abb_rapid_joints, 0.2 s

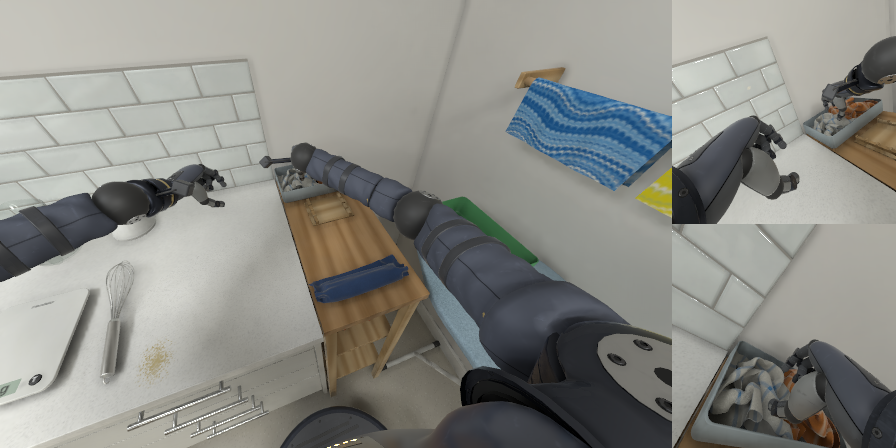R joints 71 14 -66 52 16 -53 58, 820 -153 995, 37 -7 -93, 91 -16 38, 30, tips 15 16 124, 15 77 125, 6 44 74, -10 40 66, -21 39 60. L joints 90 43 -99 93 46 -23 68, 679 86 1064, 29 -43 -85, -87 25 -43, 25, tips 15 -19 124, 15 -75 125, 7 -43 74, -10 -41 66, -21 -39 59. Torso joints 729. Base. Head -20 46. Camera 126 -28 1442, 66 -24 -72, -34 -94 0
T_ROB_R: MoveAbsJ [70.7,14.4,-65.6,51.8,16.2,-52.8,58.5], vmax, fine, tool0;
T_ROB_R: g_MoveTo 29.6;
T_ROB_R: Set_thumb [14.5,16.0,124.5];
T_ROB_R: Set_index [15.1,77.5,125.2];
T_ROB_R: Set_middle [6.3,43.6,74.0];
T_ROB_R: Set_ring [-9.9,40.3,65.8];
T_ROB_R: Set_little [-21.3,38.9,59.6];
T_ROB_L: MoveAbsJ [90.1,42.5,-98.6,93.2,46.4,-23.5,68.1], vmax, fine, tool0;
T_ROB_L: g_MoveTo 25.3;
T_ROB_L: Set_thumb [15.4,-18.9,124.0];
T_ROB_L: Set_index [15.1,-75.2,125.4];
T_ROB_L: Set_middle [6.6,-43.3,74.2];
T_ROB_L: Set_ring [-9.8,-40.5,66.0];
T_ROB_L: Set_little [-21.4,-39.5,59.3];
Set_torso [729.0];
Set_base [0.0,0.0,0.0];
Set_head [-20.1,45.7];

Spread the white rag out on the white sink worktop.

T_ROB_R: MoveAbsJ [70.4,13.9,-65.6,50.5,15.9,-51.8,58.6], vmax, fine, tool0;
T_ROB_R: g_MoveTo 29.4;
T_ROB_R: Set_thumb [14.6,15.7,124.5];
T_ROB_R: Set_index [15.1,77.2,125.2];
T_ROB_R: Set_middle [6.3,43.6,74.1];
T_ROB_R: Set_ring [-9.9,40.2,65.7];
T_ROB_R: Set_little [-21.0,38.9,59.6];
T_ROB_L: g_MoveTo 25.0;
T_ROB_L: Set_thumb [15.4,-18.8,124.0];
T_ROB_L: Set_middle [6.6,-43.3,74.3];
T_ROB_L: Set_ring [-9.8,-40.1,65.6];
T_ROB_L: Set_little [-20.9,-39.5,58.7];
